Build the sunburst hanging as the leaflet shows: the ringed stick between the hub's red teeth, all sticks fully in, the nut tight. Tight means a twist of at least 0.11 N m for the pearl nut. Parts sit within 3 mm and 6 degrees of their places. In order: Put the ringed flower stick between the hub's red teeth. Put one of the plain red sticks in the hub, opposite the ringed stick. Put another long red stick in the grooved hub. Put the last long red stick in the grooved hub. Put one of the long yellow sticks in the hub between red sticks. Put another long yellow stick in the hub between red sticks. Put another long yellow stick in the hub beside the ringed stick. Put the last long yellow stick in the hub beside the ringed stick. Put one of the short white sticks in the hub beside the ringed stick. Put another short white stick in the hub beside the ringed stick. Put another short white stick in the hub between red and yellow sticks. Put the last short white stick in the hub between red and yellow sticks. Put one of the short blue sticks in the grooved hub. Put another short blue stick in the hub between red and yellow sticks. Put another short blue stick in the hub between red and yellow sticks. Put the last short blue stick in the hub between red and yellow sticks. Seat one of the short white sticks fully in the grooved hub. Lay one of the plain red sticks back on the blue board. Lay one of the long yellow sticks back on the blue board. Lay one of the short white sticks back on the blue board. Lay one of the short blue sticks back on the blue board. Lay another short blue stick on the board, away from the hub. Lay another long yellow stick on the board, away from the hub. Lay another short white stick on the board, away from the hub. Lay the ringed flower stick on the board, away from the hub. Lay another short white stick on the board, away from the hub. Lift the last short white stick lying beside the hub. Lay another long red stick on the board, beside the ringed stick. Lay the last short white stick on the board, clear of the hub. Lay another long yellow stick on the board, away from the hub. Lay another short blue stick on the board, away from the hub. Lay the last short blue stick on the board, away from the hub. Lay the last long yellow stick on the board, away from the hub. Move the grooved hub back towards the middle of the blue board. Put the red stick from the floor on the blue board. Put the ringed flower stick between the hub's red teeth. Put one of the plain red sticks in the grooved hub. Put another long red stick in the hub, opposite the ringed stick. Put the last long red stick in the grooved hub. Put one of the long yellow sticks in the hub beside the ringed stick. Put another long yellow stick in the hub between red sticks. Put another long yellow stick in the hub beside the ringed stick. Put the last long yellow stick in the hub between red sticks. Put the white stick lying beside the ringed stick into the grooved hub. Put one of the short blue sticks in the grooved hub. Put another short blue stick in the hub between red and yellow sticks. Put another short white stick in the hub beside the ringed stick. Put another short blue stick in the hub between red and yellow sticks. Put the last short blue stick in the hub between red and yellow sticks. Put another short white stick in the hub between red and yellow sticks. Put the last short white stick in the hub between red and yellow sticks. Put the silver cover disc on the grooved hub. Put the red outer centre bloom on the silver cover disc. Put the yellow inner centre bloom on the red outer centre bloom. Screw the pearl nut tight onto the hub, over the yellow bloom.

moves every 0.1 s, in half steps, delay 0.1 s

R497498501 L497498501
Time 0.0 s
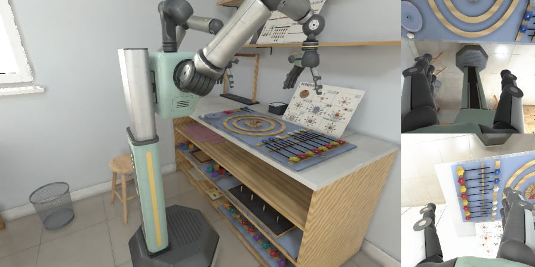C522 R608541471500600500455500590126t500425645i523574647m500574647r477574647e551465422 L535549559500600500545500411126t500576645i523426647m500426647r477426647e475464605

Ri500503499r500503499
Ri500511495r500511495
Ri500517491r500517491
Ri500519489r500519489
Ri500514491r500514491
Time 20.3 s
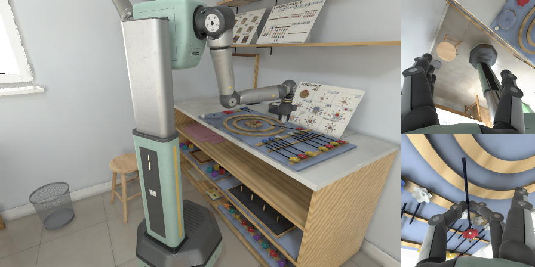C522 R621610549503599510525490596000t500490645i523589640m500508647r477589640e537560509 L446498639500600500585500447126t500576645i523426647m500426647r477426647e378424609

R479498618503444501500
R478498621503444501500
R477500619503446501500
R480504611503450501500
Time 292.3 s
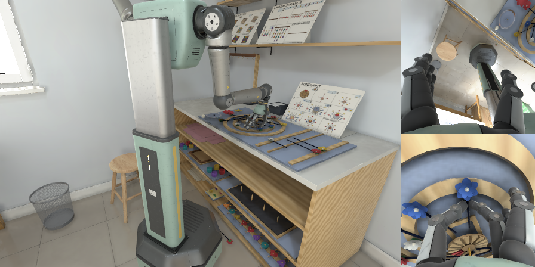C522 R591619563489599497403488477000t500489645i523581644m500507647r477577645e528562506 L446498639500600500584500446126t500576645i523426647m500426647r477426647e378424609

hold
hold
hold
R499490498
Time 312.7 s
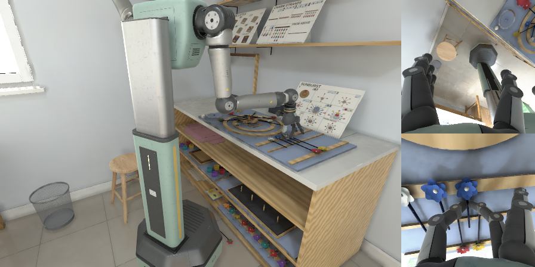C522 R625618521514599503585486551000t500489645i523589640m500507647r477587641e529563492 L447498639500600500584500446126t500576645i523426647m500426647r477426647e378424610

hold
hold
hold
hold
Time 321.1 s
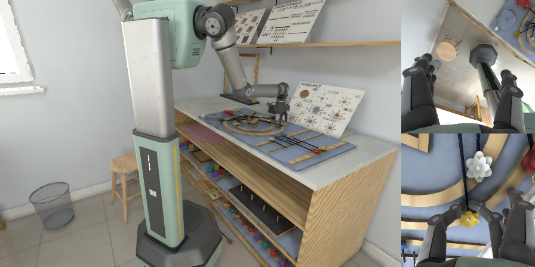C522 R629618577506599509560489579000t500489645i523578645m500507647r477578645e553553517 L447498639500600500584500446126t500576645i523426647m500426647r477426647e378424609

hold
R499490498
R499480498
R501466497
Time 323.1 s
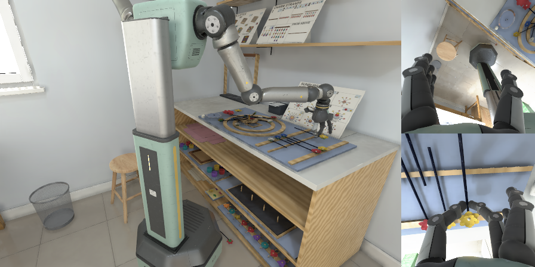C522 R658611503509599507586489550000t500489645i523577645m500507647r477578645e563552495 L447498639500600500584500446126t500576645i523426647m500426647r477426647e378424609

R507514474497504499500
R502506490
hold
hold
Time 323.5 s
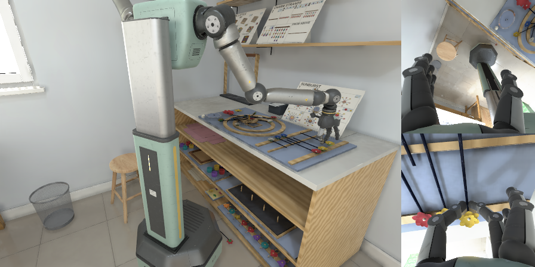C522 R660614498509599506587489548000t500489645i523577645m500507647r477578645e564552493 L447498639500600500584500446126t500576645i523426647m500426647r477426647e378424609

hold
hold
hold
hold
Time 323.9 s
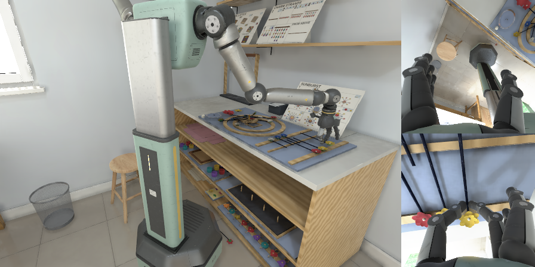C522 R660614498509599506587489548000t500489645i523577645m500507647r477578645e564552493 L447498639500600500584500446126t500576645i523426647m500426647r477426647e378424609

hold
hold
hold
hold
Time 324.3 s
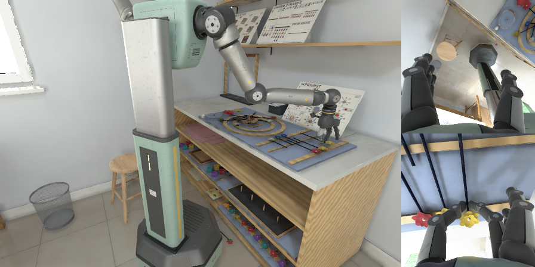C522 R660614498509599506587489548000t500489645i523577645m500507647r477578645e564552493 L447498639500600500584500446126t500576645i523426647m500426647r477426647e378424609

hold
hold
hold
hold
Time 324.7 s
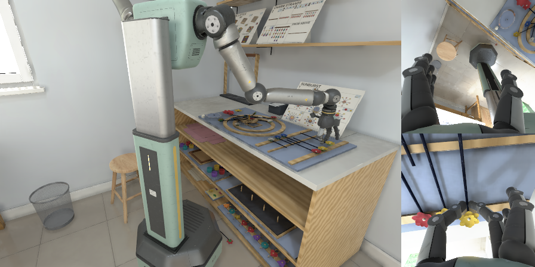C522 R660614498509599506587489548000t500489645i523577645m500507647r477578645e564552493 L447498639500600500584500446126t500576645i523426647m500426647r477426647e378424609

hold
hold
hold
hold
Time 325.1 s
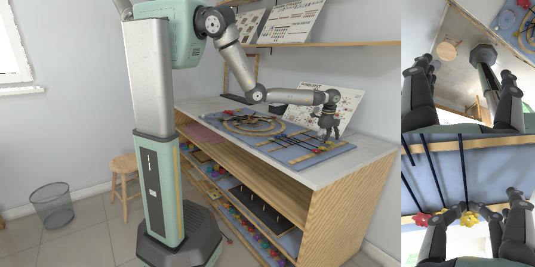C522 R660614498509599506587489548000t500489645i523577645m500507647r477578645e564552493 L447498639500600500584500446126t500576645i523426647m500426647r477426647e378424609

R499506498503500501500
R499514498
R499514498
R499512498
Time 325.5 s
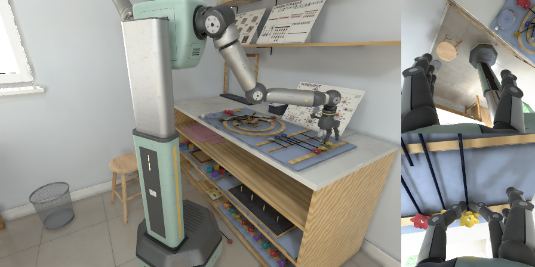C522 R660617498509599507587489548000t500489645i523577645m500507647r477578645e565551493 L447498639500600500584500446126t500576645i523426647m500426647r477426647e378424609

R499508498
R499504498
hold
hold
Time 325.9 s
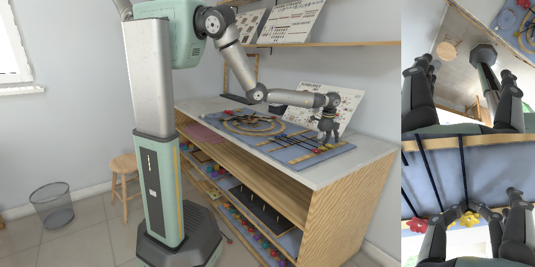C522 R660619498509599507587489548000t500489645i523577645m500507647r477578645e565551493 L447498639500600500584500446126t500576645i523426647m500426647r477426647e378424609

hold
hold
hold
R497496499
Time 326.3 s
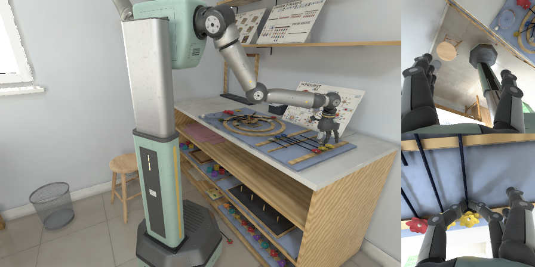C522 R660619498509599507587489548000t500489645i523577645m500507647r477578645e565551493 L447498639500600500584500446126t500576645i523426647m500426647r477426647e378424609

hold
R497498499
hold
hold
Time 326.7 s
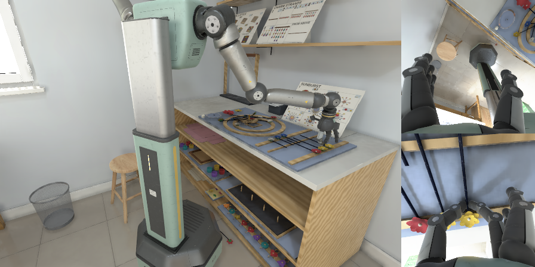C522 R660618498509599507587489548000t500489645i523577645m500507647r477578645e565551493 L447498639500600500584500446126t500576645i523426647m500426647r477426647e378424609

hold
hold
hold
hold
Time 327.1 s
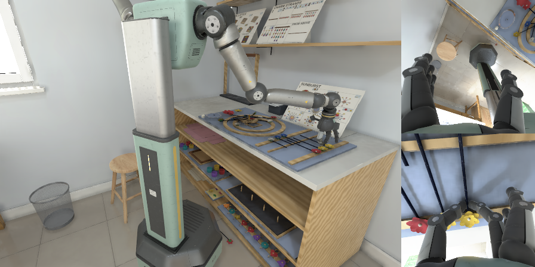C522 R660618498509599507587489548000t500489645i523577645m500507647r477578645e565551493 L447498639500600500584500446126t500576645i523426647m500426647r477426647e378424609

hold
hold
hold
hold
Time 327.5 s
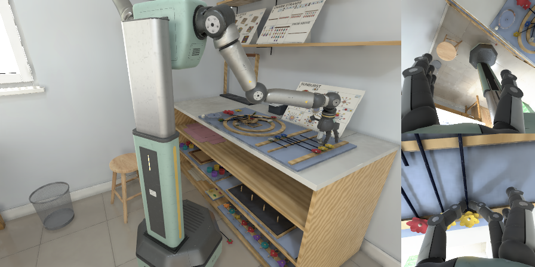C522 R660618498509599507587489548000t500489645i523577645m500507647r477578645e565551493 L447498639500600500584500446126t500576645i523426647m500426647r477426647e378424609

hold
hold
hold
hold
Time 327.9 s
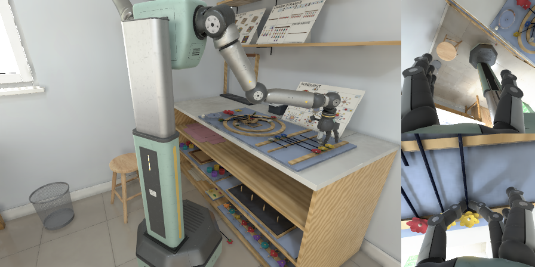C522 R660618498509599507587489548000t500489645i523577645m500507647r477578645e565551493 L447498639500600500584500446126t500576645i523426647m500426647r477426647e378424609

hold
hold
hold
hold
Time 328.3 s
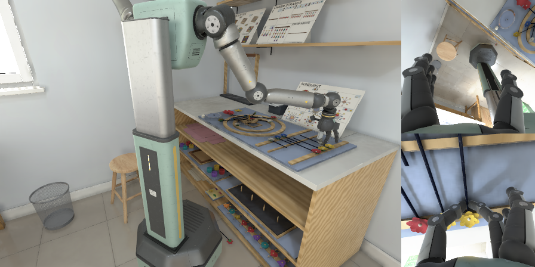C522 R660618498509599507587489548000t500489645i523577645m500507647r477578645e565551493 L447498639500600500584500446126t500576645i523426647m500426647r477426647e378424609

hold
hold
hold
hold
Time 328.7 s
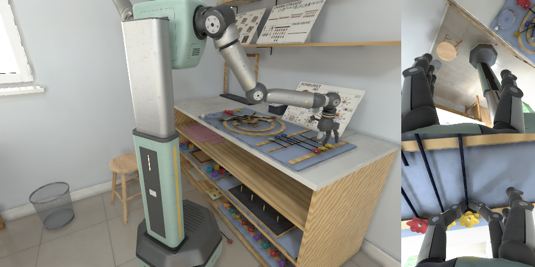C522 R660618498509599507587489548000t500489645i523577645m500507647r477578645e565551493 L447498639500600500584500446126t500576645i523426647m500426647r477426647e378424609

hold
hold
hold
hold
